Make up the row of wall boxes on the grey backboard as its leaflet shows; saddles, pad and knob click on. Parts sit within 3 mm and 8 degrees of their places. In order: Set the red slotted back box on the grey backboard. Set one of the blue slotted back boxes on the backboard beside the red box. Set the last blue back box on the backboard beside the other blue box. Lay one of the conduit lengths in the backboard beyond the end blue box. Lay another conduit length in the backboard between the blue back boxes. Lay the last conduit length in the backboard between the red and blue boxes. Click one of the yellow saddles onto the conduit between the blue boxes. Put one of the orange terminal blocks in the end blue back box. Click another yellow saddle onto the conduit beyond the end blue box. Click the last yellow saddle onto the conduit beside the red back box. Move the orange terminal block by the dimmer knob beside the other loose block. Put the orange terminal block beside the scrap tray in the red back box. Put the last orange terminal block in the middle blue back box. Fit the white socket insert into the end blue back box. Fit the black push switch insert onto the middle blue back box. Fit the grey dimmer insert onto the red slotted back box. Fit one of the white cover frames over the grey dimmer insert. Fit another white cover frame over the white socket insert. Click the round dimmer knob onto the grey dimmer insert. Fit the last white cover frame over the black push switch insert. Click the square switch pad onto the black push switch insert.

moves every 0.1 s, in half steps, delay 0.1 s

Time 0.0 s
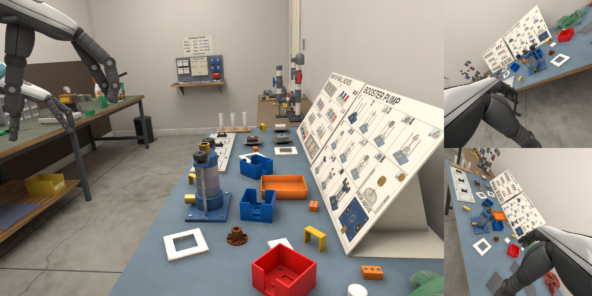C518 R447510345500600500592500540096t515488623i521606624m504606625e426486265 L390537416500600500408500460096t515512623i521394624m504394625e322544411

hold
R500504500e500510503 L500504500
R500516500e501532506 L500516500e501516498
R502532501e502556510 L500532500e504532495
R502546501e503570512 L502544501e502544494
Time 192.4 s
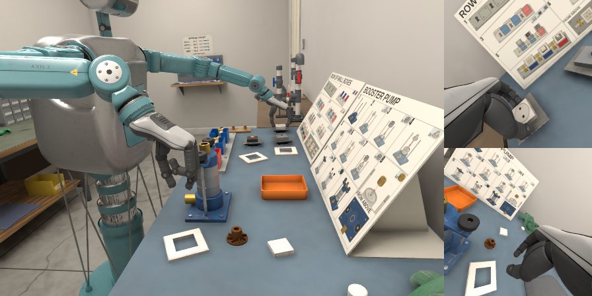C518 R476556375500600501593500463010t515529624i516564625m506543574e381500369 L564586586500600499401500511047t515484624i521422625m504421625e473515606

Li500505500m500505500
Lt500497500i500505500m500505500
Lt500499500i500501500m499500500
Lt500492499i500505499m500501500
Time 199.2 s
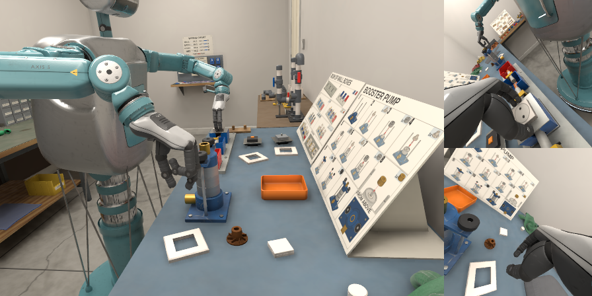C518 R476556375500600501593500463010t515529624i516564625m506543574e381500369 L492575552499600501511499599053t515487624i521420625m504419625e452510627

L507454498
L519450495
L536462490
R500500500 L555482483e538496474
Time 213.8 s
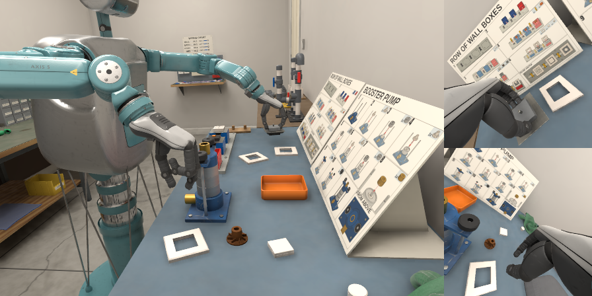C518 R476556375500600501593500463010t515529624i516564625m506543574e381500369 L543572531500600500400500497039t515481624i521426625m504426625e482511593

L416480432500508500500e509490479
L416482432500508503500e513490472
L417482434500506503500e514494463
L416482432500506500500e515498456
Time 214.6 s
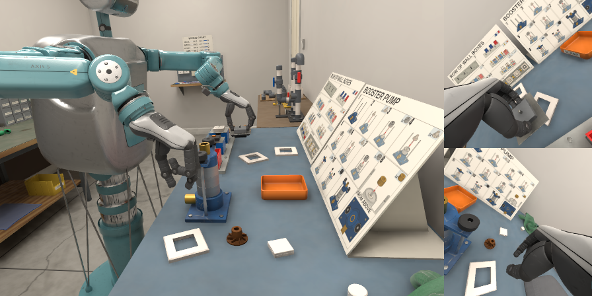C518 R476556375500600501593500463010t515529624i516564625m506543574e381500369 L507565503501600500400501507039t515481624i521426625m504426625e487509576

L417480434500506500500e509498422
L422484437500506500500e505500424
L431490445500506500500e501502429
L445504456500506500500
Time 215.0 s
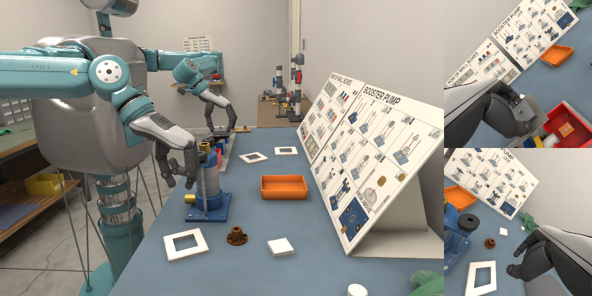C518 R476556375500600501593500463010t515529624i516564625m506543574e381500369 L491561489501600500401500512039t515481624i521426625m504426625e488509560

L463522470
L477532481499502502500
L489534491499502502500
L497528497
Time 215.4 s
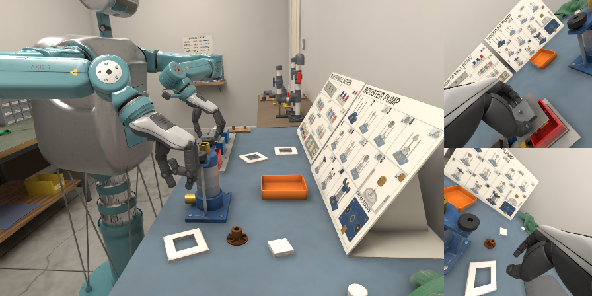C518 R476556375500600501593500463010t515529624i516564625m506543574e381500369 L483566483500600500401500514039t515481624i521426625m504426625e487513554

L500520500500502500500
L500512500
Lt503480496i499513498
hold
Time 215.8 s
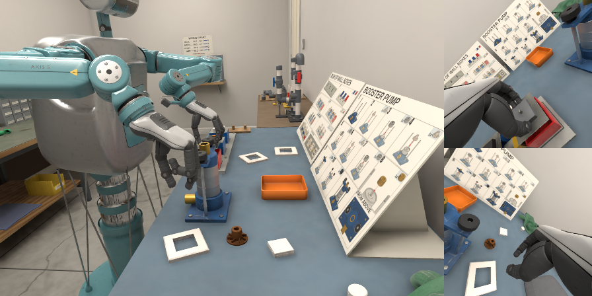C518 R476556375500600501593500463010t515529624i516564625m506543574e381500369 L483569483500600500401500515039t515481624i521426625m504426625e487515554

hold
L500502500
L500506500
L500510500
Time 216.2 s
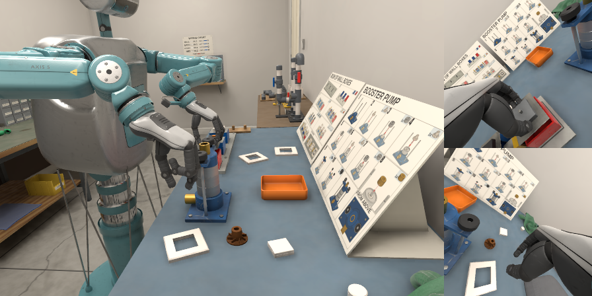C518 R476556375500600501593500463010t515529624i516564625m506543574e381500369 L483569483500600500401500515039t516481624i521426626m504426625e487515554

L500510500
L500510500t500480495
L500510500
L497510500500498500500
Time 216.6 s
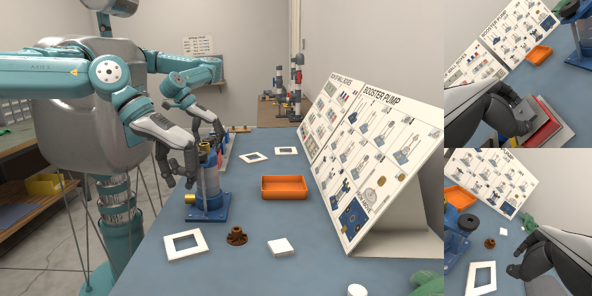C518 R476556375500600501593500463010t515529624i516564625m506543574e381500369 L483572483500600500401500515039t516481624i521426626m504426625e487517554

L497510500
L500510500
L501510498
L500508500
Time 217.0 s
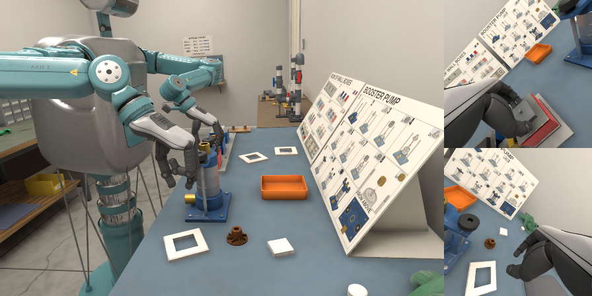C518 R476556375500600501593500463010t515529624i516564625m506543574e381500369 L483574483500600500401500514039t516481624i521426626m504426625e486518554

L500506500e500496497
L500504500
L500502500
hold
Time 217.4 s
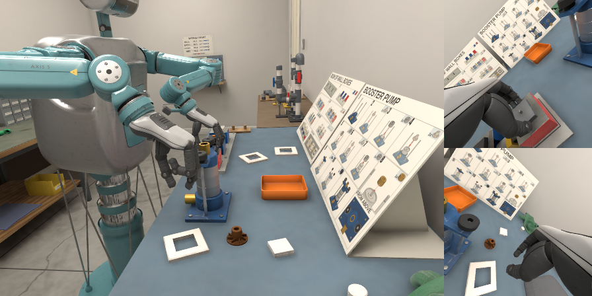C518 R476556375500600501593500463010t515529624i516564625m506543574e381500369 L483575483500600500401501514039t516481624i521426625m504426625e486518554

hold
Lt500490499i500507499m500504500
L500500500t499500500i500501500m500501500
Lt500501500i500499500m500499500
L500500500t500501500i500498500m500498500
Lt500501500i500497500m500497500
Lt500502500i500497500m500497500
Lt500505500i500495500m500495500
Lt500504500
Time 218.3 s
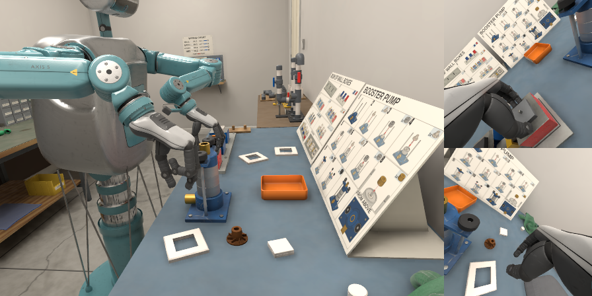C518 R476556375500600501593500463010t515529624i516564625m506543574e381500369 L483575483500600500401500514046t515484624i521422626m504422626e486518554

hold
hold
Rt500499500i499503501m500500501
Rt500490501i500511502m500500508
Rt500476502i500521503m499512533
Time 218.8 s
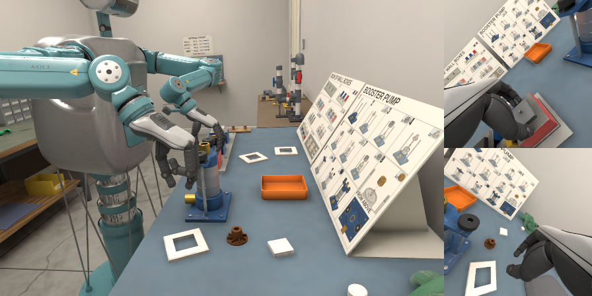C518 R476556375500600501593500463011t515528625i515566626m506543575e381500369 L483575483500600500401500514053t515487624i521419626m504419626e486518554

Rt500469500i502529500m497541547
Rt500470498i504523499m497555541
Rt500480497i504517497m499545519
Rt500489497i504512497
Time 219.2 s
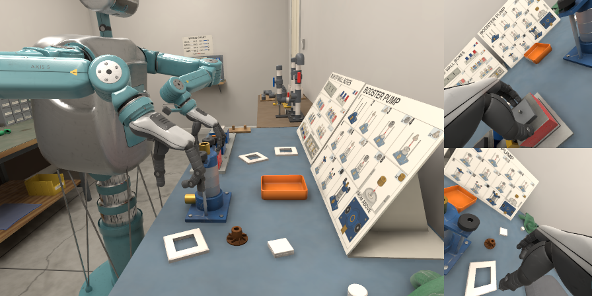C518 R476556375500600501593500463081t515495625i518596627m503586625e381500369 L483575483500600500401500514053t515487624i521419626m504419626e486518554

Rm501514499
hold
hold
R499510502498494499500t500503501i500496501m500498500 L500480500
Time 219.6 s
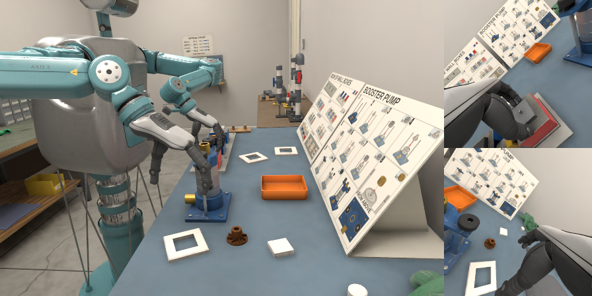C518 R476556375500600501593500463096t515488623i521605624m504605625e381500369 L483575483500600500401500514053t515487624i521419626m504419626e486518554

R497520503497486500500m500496500 L502460501
R496532505497478500500i500497501 L510450503
R496540505497472500500t500502501 L524454509501500498500
R496546505498466499500 L543468517
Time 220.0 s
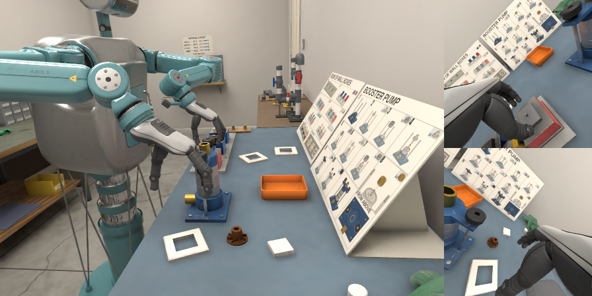C518 R475561375500600499597499474095t515491624i521602625m504602625e381500369 L484567483501600500401501514053t515487624i521419626m504419626e487513555

R498550506497464500500 L559486522e504480537
R497552507497462500500 L579502530502498501500e504482549
R495552509497462500500 L591512537503498500500
R495550506497464500500 L598514538
